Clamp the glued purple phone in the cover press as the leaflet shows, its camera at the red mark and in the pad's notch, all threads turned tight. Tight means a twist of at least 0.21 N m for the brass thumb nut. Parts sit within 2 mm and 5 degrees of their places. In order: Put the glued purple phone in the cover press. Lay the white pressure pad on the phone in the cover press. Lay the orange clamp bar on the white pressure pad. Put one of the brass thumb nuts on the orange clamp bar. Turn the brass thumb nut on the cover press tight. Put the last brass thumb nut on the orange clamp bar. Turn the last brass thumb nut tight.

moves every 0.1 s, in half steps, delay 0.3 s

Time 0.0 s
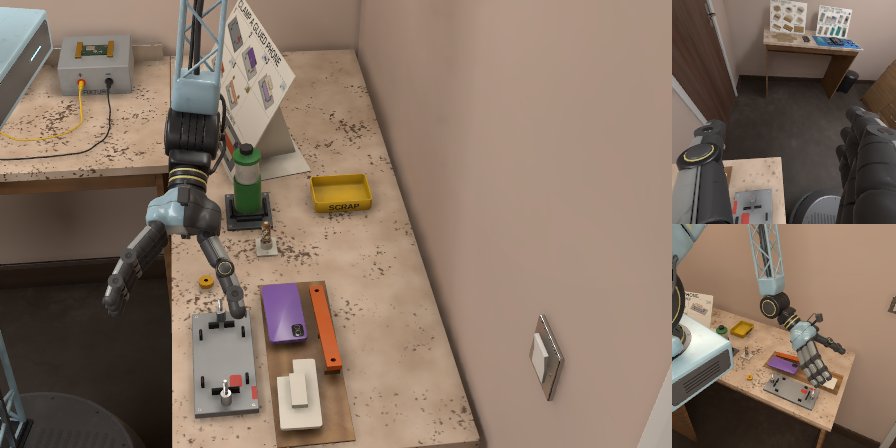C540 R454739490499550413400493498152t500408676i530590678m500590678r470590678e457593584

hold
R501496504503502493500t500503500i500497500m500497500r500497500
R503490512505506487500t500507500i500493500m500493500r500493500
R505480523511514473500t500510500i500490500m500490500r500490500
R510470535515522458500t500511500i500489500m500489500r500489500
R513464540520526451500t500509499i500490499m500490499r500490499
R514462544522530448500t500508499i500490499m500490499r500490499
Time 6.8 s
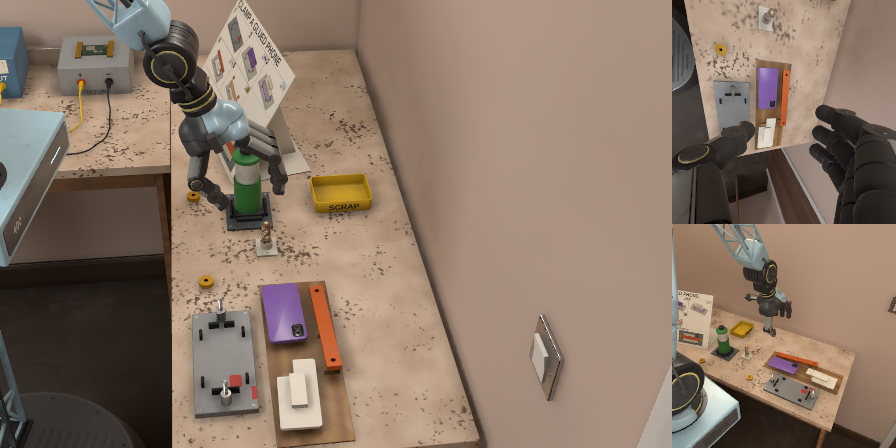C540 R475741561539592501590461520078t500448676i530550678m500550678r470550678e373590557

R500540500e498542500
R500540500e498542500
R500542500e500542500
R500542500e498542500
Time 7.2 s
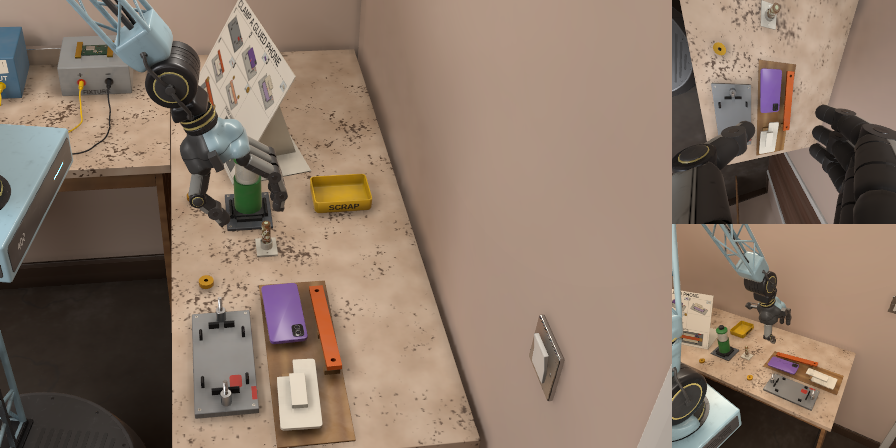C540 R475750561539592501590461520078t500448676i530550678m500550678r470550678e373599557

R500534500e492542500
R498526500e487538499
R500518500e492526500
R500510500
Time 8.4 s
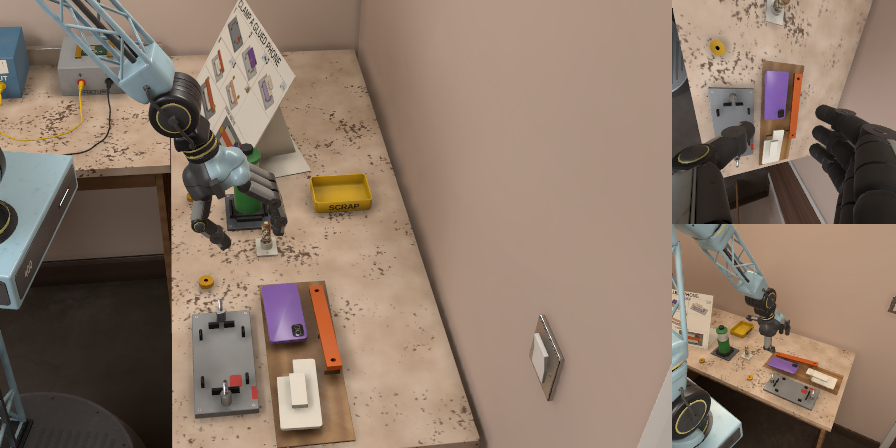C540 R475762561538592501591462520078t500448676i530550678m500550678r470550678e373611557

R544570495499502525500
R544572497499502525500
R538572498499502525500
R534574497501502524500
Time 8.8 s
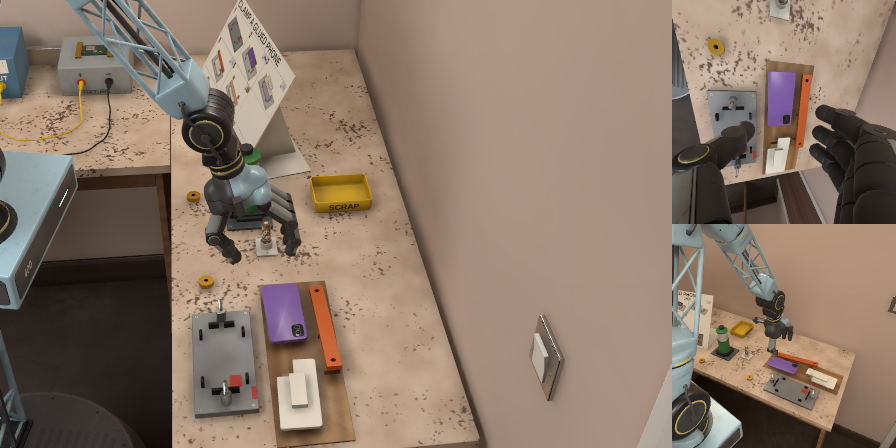C540 R483775560524597501595476518078t500448676i530550678m500550678r470550678e394617557

R528574498500502520500
R522568497499500516500
R510548500499500513500
R504530499499500506500
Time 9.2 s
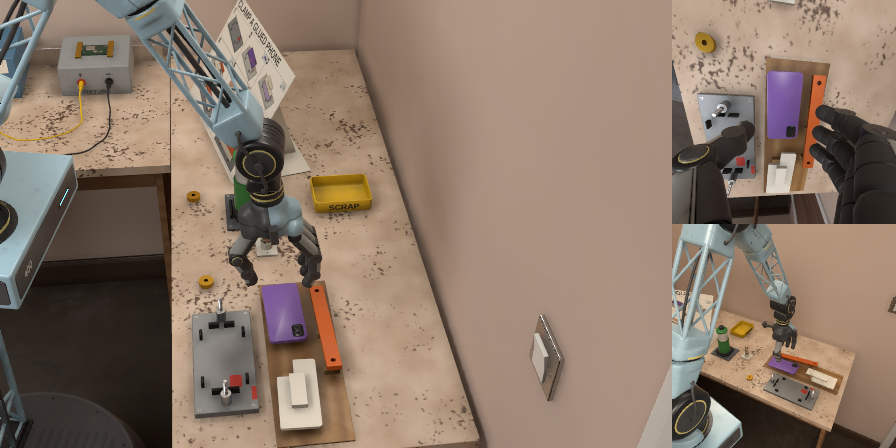C540 R490790559506600501598494517078t500448676i530550678m500550678r470550678e417627557

R500514500500500502500
hold
R500500500
hold
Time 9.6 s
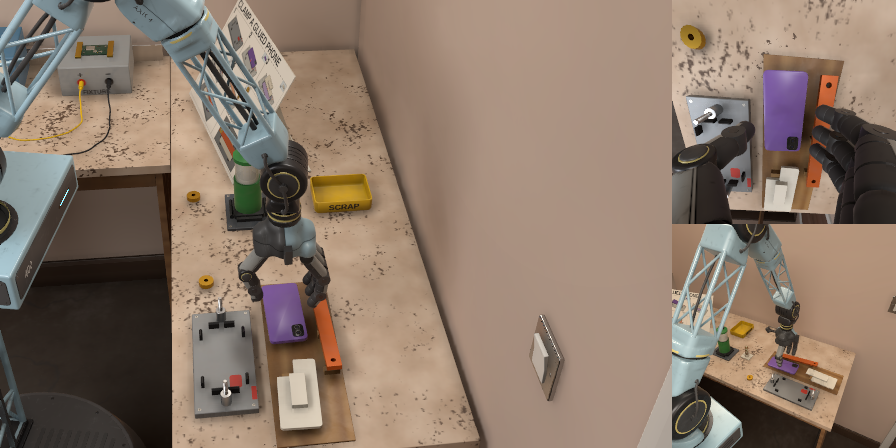C540 R491798559500600500599500517078t500448676i530550678m500550678r470550678e425633558

hold
hold
R498510500
R498522498
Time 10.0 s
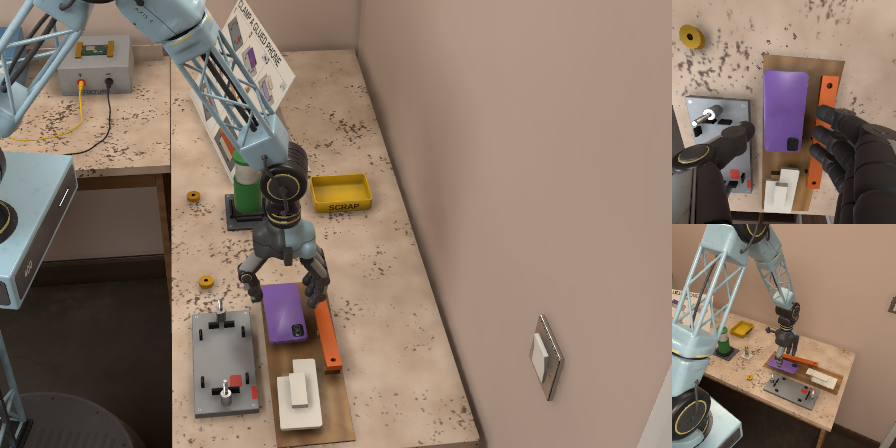C540 R491798559500600501599500517078t500448676i530550678m500550678r470550678e426633558

R496532499
R496536499
R496530501
R496522501
R498516500
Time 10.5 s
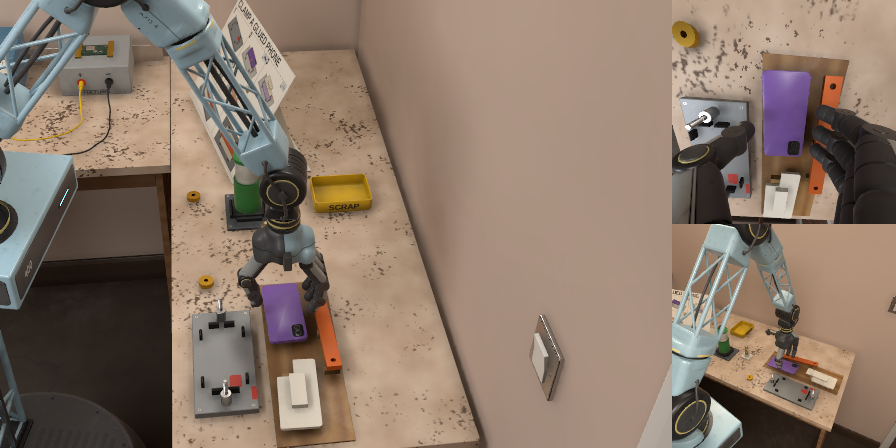C540 R490802559500600501599500517078t500448676i530550678m500550678r470550678e428635557

R500512500
R502510500
R502512502
R502512502
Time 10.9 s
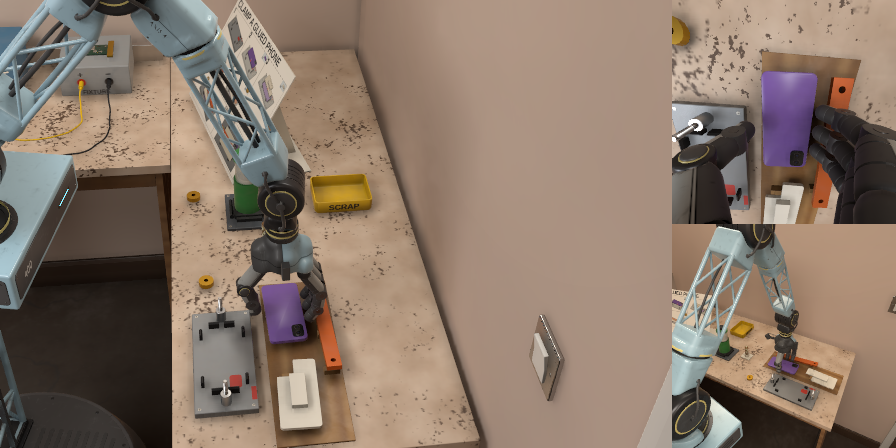C540 R490807559500600501599500517078t500448676i530550678m500550678r470550678e432638558

R502510500
R500506500
hold
hold
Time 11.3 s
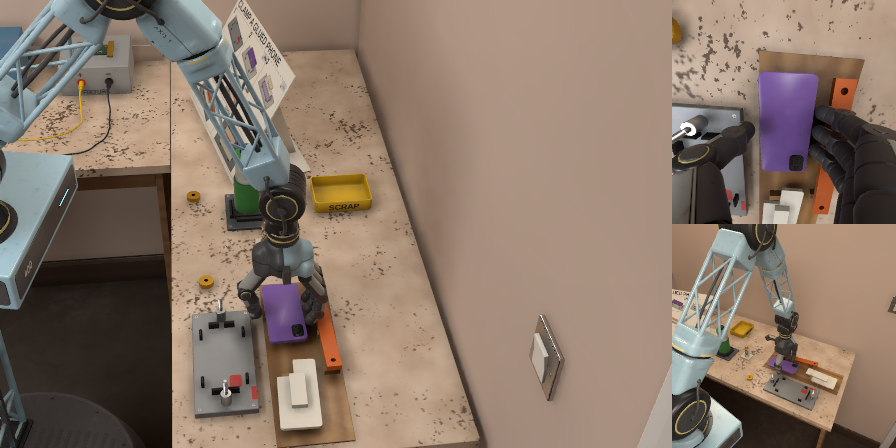C540 R490810560500600501599500517078t500448676i530550678m500550678r470549678e434639558

hold
Rt500503500i500496500m500496500r500497500
Rt500507500i500493500m500493500r500493500
Rt500510500i500490500m500490500r500490500
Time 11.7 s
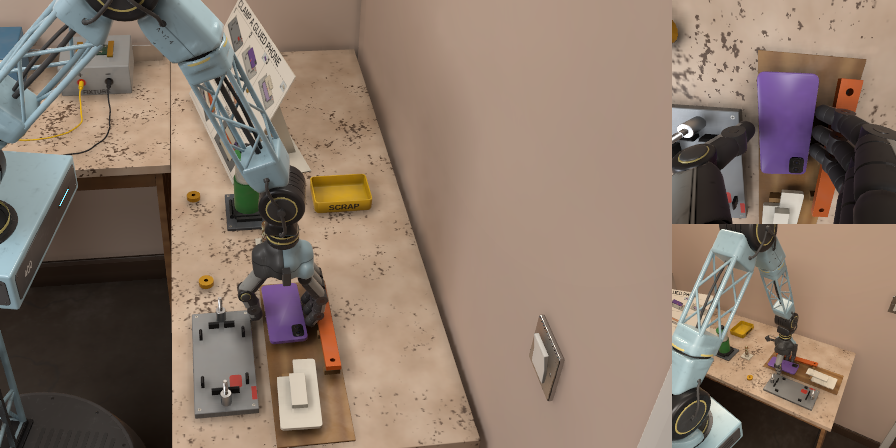C540 R490810560500600501599500517078t500448676i530550678m500550678r470549678e434640558

Rt500501500i500499500m500499500r500499500
Rt500506499i500499500m500499500r500499500
Rt500514497i500495499m500495499r500495499
Rt500520496i500491499m500491499r500491499
hold
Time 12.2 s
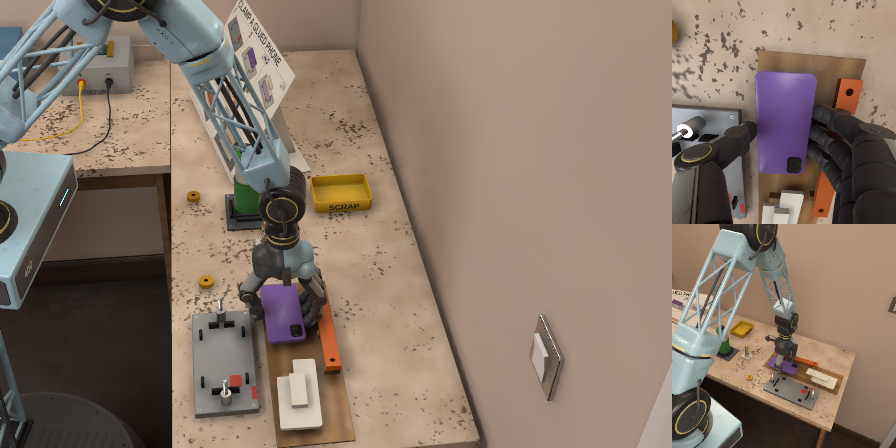C540 R490811560500600501599500517070t500452676i530545678m500545678r470545678e434640558

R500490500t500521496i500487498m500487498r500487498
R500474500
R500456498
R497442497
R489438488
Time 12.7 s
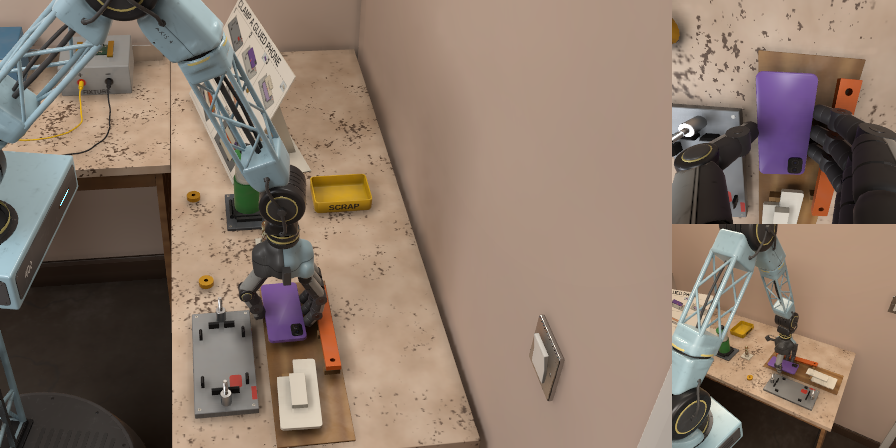C540 R490809560500600501599500517067t500455675i530544678m500544678r470544678e434639558

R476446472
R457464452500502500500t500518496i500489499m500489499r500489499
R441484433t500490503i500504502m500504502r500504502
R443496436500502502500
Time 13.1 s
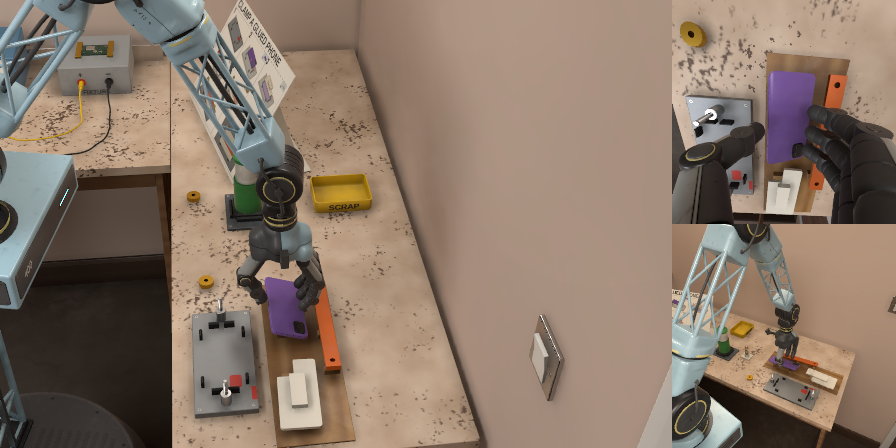C540 R489798558500600501599500517045t500467673i530535677m500536677r470536677e426633557

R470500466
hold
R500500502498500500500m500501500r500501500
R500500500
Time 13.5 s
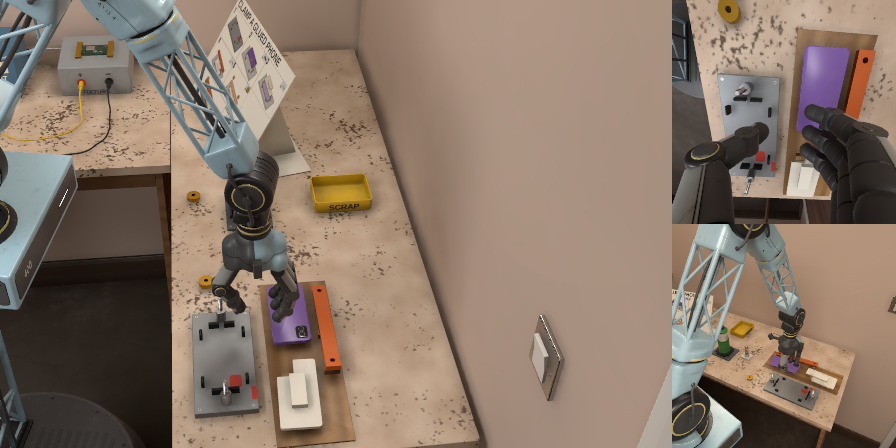C540 R478794546500600501599500516048t500465675i530536678m500536678r470536678e417627551

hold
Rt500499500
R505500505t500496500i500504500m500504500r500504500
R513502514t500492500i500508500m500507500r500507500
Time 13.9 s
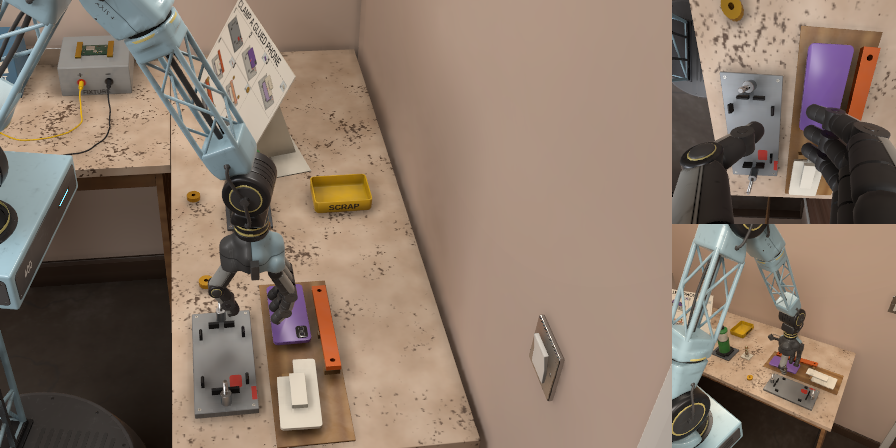C540 R478794546500600500599500516054t500461676i530537678m500538678r470538678e416627551

R529504529t500489500i500511500m500510500r500510500
R543508540t500490500i500509500m500509500r500509500
R547508545
R544508542
